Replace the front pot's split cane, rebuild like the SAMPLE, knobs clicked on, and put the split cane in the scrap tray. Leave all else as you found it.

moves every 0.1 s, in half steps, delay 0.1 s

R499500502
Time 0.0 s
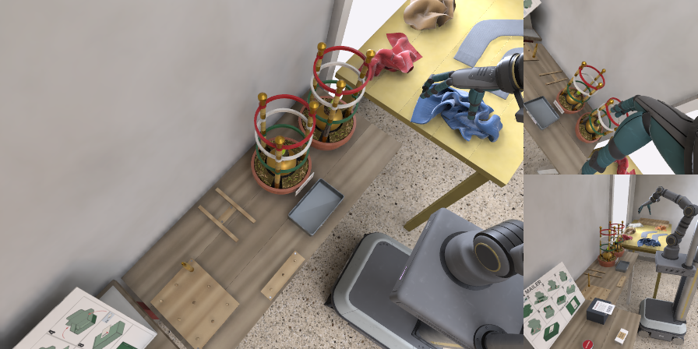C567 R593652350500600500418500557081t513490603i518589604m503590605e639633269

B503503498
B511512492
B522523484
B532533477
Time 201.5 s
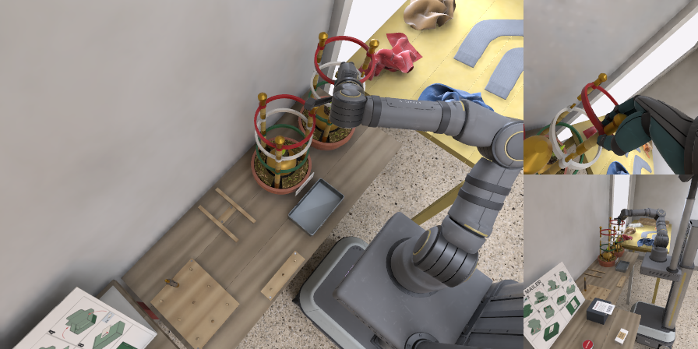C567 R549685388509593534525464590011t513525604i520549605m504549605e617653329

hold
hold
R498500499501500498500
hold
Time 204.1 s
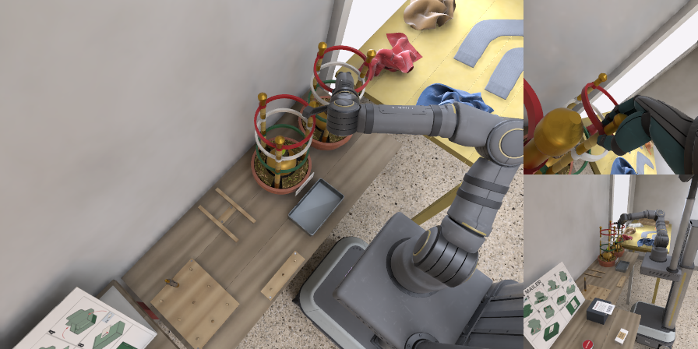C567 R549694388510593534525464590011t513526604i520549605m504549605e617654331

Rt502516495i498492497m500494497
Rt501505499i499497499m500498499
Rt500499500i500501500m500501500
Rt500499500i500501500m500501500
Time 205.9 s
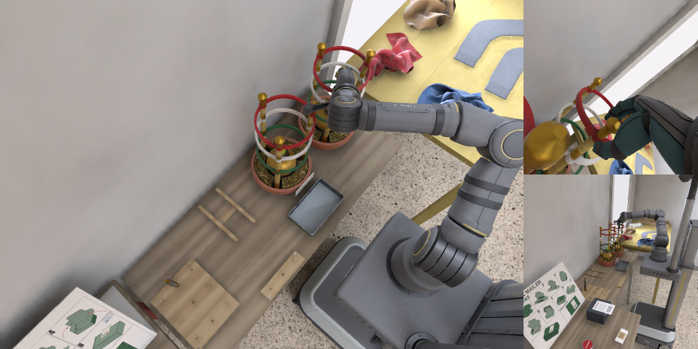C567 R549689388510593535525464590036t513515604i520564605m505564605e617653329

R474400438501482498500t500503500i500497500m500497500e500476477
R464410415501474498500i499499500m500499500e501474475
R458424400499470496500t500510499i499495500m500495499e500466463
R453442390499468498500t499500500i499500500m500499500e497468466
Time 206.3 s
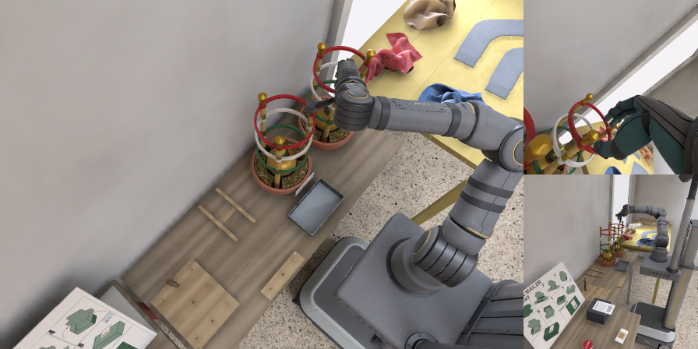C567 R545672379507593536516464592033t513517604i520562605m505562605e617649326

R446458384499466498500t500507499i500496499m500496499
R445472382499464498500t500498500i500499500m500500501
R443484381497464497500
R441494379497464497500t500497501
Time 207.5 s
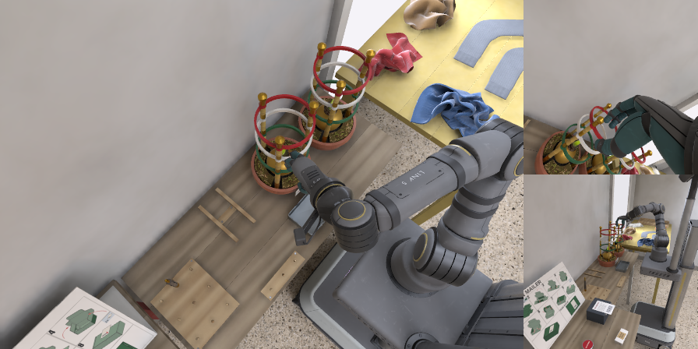C567 R515669317490595530458469585028t513519605i520559605m505560606e602639318

R425558405490466497500
R422562411490466497500
R418566416491466495500e446476441
R416570424491466495500e447476431
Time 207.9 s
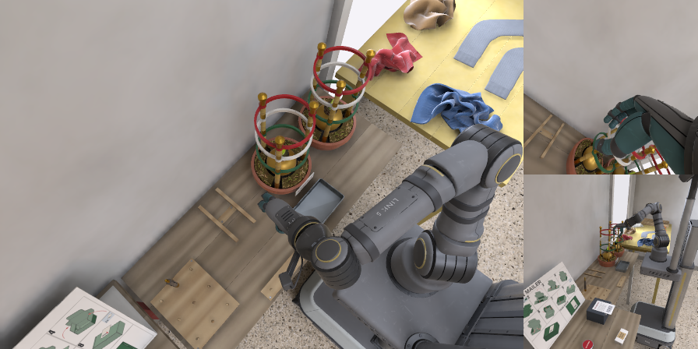C567 R502679299488596523441474576028t513519605i520559605m505560606e591635313

R412572431491466495500e442484433
R409574442491464495500e431500459
R404576449489464495500e414522496
R402580459489462495500e402544523
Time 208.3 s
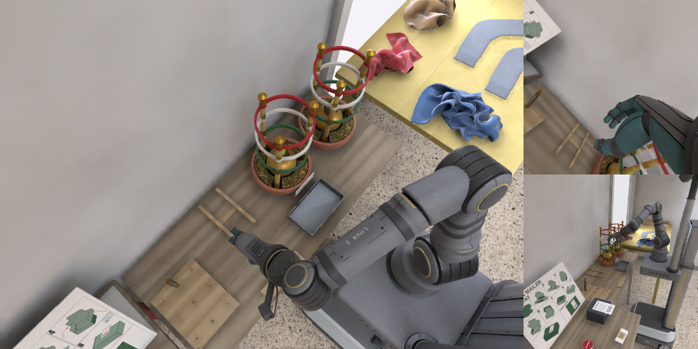C567 R487692285488598517426480564028t513519605i520559605m505560606e580632301

R399584467492464493500e394562536
R397588474492464491500
R397588481492464491500
R396590486492462491500
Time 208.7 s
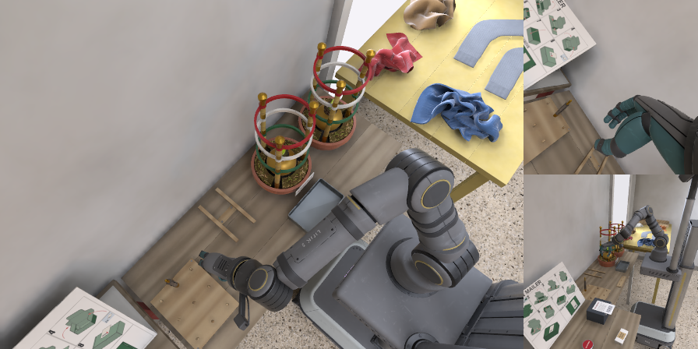C567 R470706278490599509413487547028t513519605i520559605m505560606e562642306

R396590493494462492500
R394590498494464492500
R397588503496466493500
R404584508496468493500
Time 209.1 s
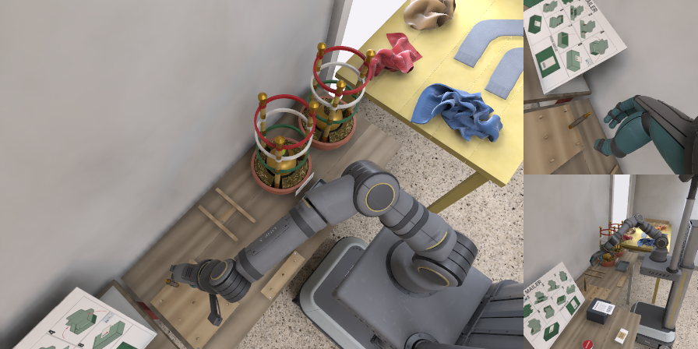C567 R452721274495600503404495527028t513519605i520559605m505560606e547657307

R416576509497472495500
R436564511497478497500
R457548512499484498500
R476530510
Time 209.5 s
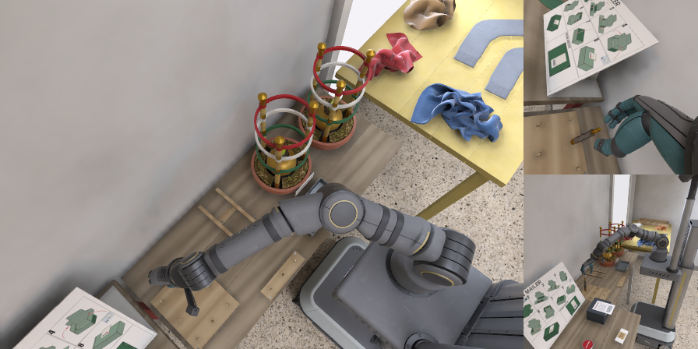C567 R437734274500600500401500510028t513519605i520559605m505560606e536675303

hold
hold
hold
R501532504
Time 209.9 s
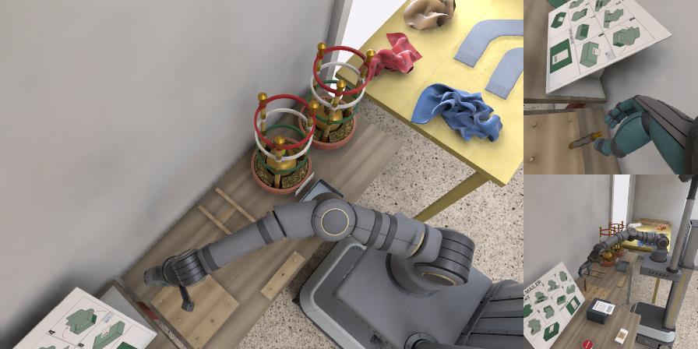C567 R434738275501600500400501506028t513519605i520559605m505560606e534679301

R500562506499500502500e493534504
R501580504
R501568504t500503500i500498500m500497500
R501550502t500505499i500499500m500497499
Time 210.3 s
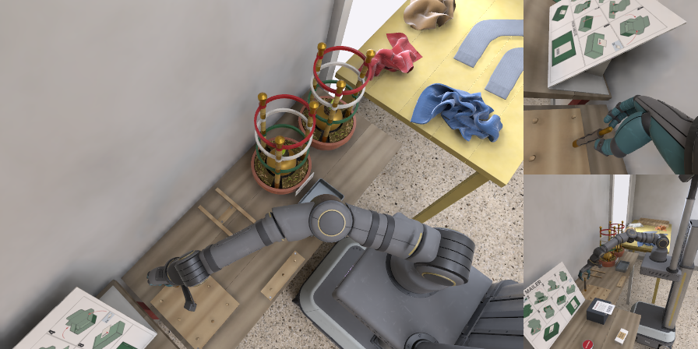C567 R434746276500600500400500506028t513519605i520559605m505560606e533684301

R501534502t500507499i500498500m500496499
R501520502t500501500i501500500m500499500
Rt500504499i500498499m500498499
Rt500498500i500499500m501500500
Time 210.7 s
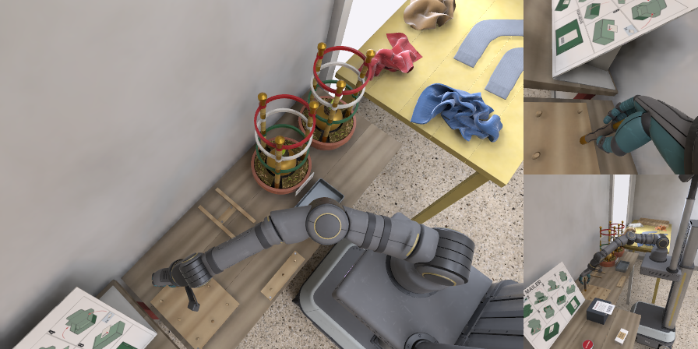C567 R434754276500600500400500506020t513524604i520558605m505557605e533687301

Rt500501500i500498500m500497500
Rt500502501i500497501m500496501
Ri500496500
Rt500504500i500495500m500495500
Rt500505500i500494500m500494500
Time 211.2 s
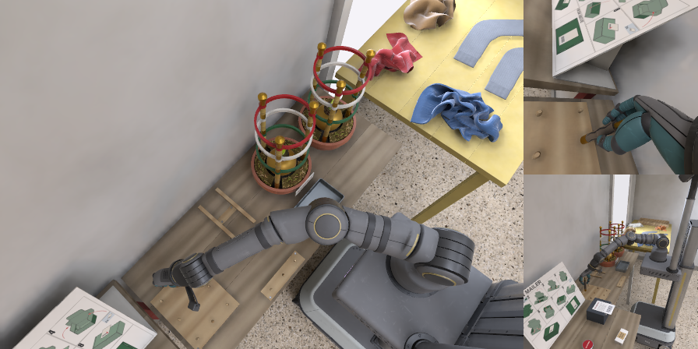C567 R434754276500600500400500506016t513525605i520555605m505553606e533687301

Rt500505500m500494500
Rt500499500m500494500
Rt500504499i500498499m500499499
Rt500507498m500499498
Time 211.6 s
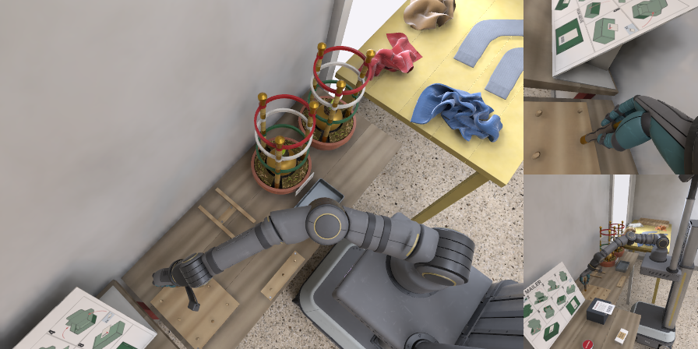C567 R434754276500600500400500506010t513527605i520550606m505548606e533687301

Rt500507498
Rt500507498i499497499m500497499
Ri499496499
hold
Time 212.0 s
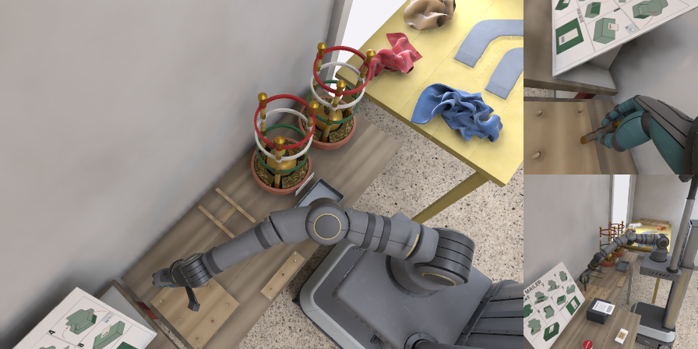C567 R434754276500600500400500506009t513529604i520551605m505549605e533687301

hold
R502480501
R502460501
R507430504502502501500t501506499
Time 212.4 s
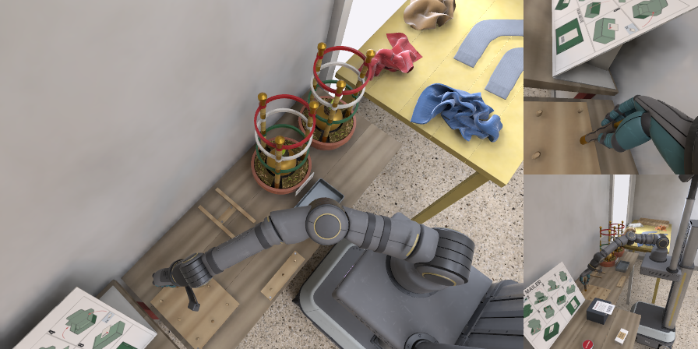C567 R434754276500600500400500506008t513528605i520550605m506548606e533687301

R517414507504504499500
R542400514511512499500e528422527
R568400524516518496500
R590410534522524496500t500507498i499496499
